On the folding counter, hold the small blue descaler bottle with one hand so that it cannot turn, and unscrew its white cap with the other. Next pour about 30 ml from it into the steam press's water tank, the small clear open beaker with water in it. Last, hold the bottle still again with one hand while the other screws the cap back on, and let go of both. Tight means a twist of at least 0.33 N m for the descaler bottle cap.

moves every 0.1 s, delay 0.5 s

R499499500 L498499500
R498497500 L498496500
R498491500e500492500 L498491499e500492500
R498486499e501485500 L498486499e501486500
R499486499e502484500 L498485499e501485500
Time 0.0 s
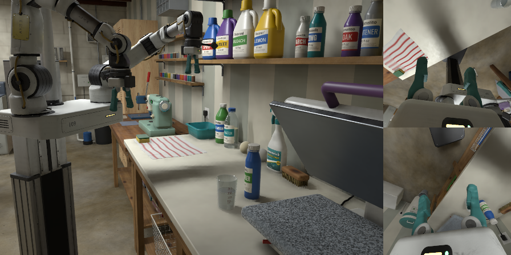C511 R440539499500600500541500591072e372448500 L497512563500600500459500409072e446481620

R499492499e501492500 Le500492500
R499497500e500498500 L499497500
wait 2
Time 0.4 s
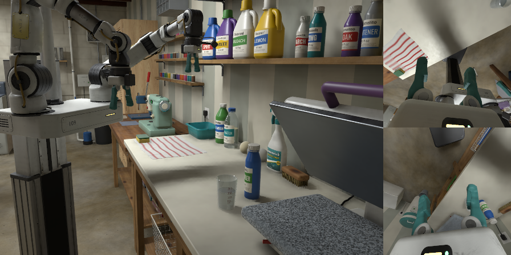C511 R440535499500600500541500591072e371445500 L497509563500600500459500409072e446478620

hold
R500500499500503500486 L501504495499500497500
R503502499500506500500 L505511490498500494500
R509505500500511500500 L511523483496500490500
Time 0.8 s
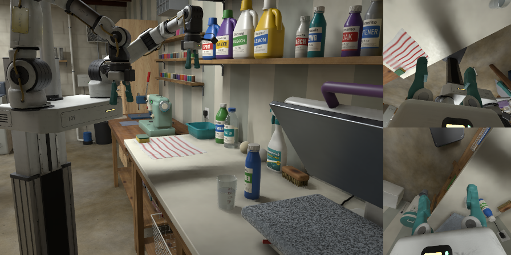C511 R440534499500600500541500591072e372443500 L497507563499600500459500409072e446476620

R514507500500515500500 L516532477495500487500
R516508500500518499500 L519538472494500484500
R516508500500519499500 L519540470493500482500
R516508500500519499500 L518540470492500482500
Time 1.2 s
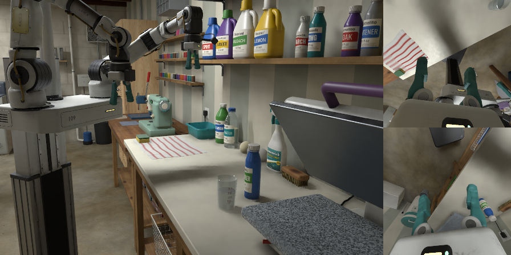C511 R441534499500600500544500590072e373443500 L498509561503600499459500409072e447476620

R516507500500519499500 L518540470492501482500
R517508499500520500500 L519540469492501481500
R517508499500520500500 L520539469492501481500
R517508500500519499500 L520540469491501482500
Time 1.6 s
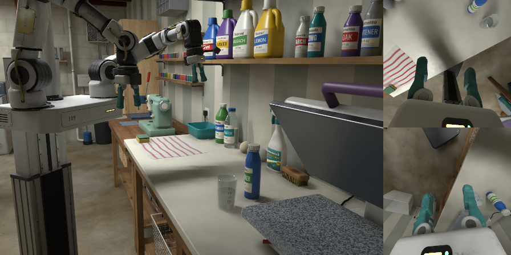C511 R448538499500600500564500577058e380445500 L506525551523597492460502408072e450481620

R516508500500519499500 L518539470491502482500e517525488
R516508500500519499500 L518539471491502482500e518532487
R516508500500519499500 L518539471491502482500e518540485
R517508500500519499500 L518541471491503482500e516548484
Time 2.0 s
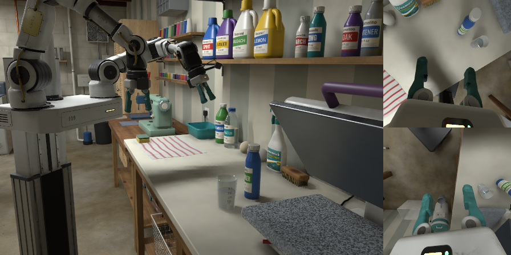C511 R455541499499600500583501556058e389447500 L515542539546587483460504408072e455486617

R517508500500519500500 L518541472491503482500e512554485
R517508500500520500500 L518541473490503483500e506560485
R516508500500519499500 L517541475490503483500
R515507500500517499500 L515539479490502484500
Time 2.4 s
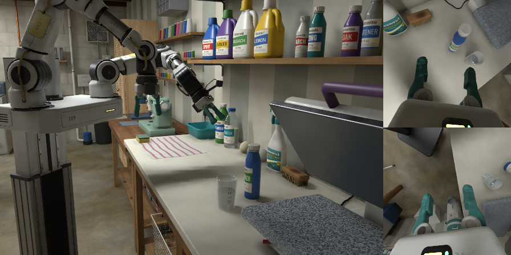C511 R463545499500600500595500531058e396450500 L524558528565571473459503409072e462498611

R512506500500515499500 L511535484491502486500
R509503500500511499500 L507525490494502490500
R505502500500507499500 L503516496496501494500
L501507499498501497500
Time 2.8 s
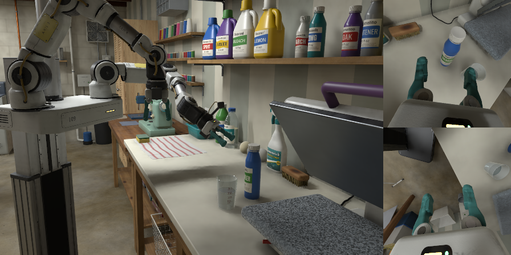C511 R470548499499600500600501504058e404454501 L533575517578551463456502410072e466521605

hold
L499499500500500499500
hold
hold
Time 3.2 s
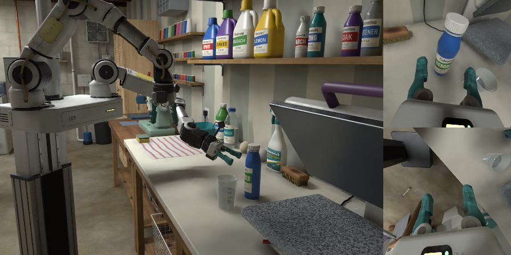C511 R475551500500600500599500487058e408457502 L537586512583536457454500411072e463536599

hold
hold
R497498499 L498498500
hold
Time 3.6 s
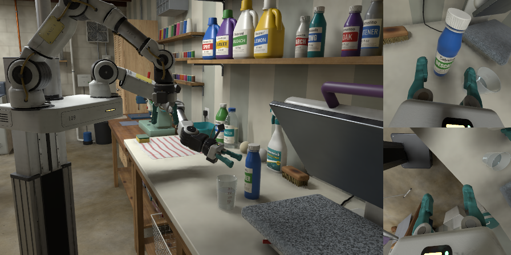C511 R475551500500600500599500487058e408457502 L537587512583534456454500411072e463537599

L498498500
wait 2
R499499500500505500500 L505502496e500505493
R498499500500511500500 L513505492e501507485
R498499500500518500500 L523510487
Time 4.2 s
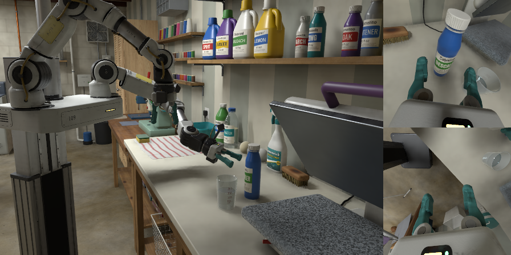C511 R475550499500600500599500487058e407456502 L537587512583534456454500411072e463537599

R499499499500522500500 L530513483
R499500499500523500500 L530513482
R499500499500523500500 L525511485
R498499500500520500500 L517507490
R498499501500515500500 L510503494
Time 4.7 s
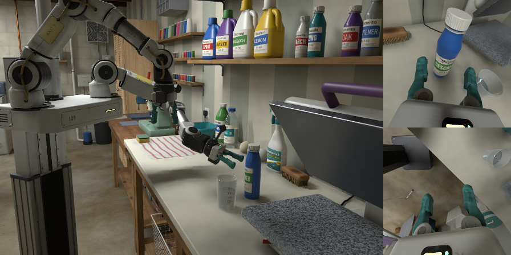C511 R475550500500600500597500477058e407457503 L541589510583534456454500411072e463539594

R498499500500508500500 L503501498
R498499500
L499499500
L499499500500500500460
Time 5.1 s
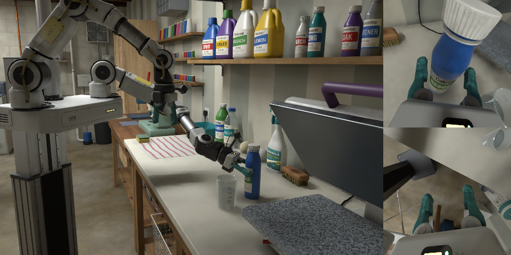C511 R475551499500600500585500447058e407457504 L553594503583534456453500412072e463541578

L499498499500500500460
L498499500500500500460
L498498500
hold
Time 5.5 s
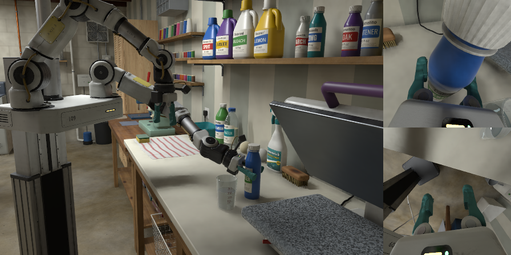C511 R475550499500600500579500438058e407457505 L555595503583534456453500411072e463541576

hold
L498499500500500500460
L498499500500500500490
L498499500500500500490
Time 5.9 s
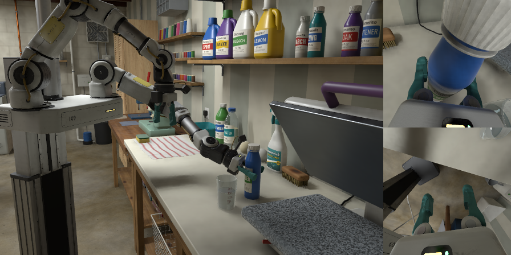C511 R475550499500600500579500438058e407457505 L555595502583534456454500411072e463541575

L498499500500500500490
hold
hold
hold
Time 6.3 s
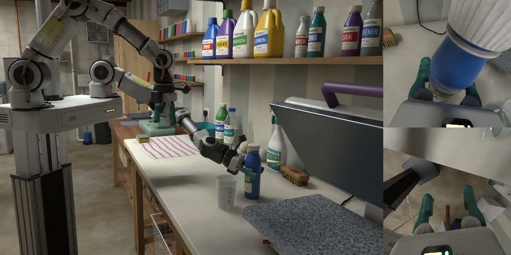C511 R475550499500600500579500439058e407457505 L555595503583534456454500411060e463541576

hold
hold
L499495500
L499491500
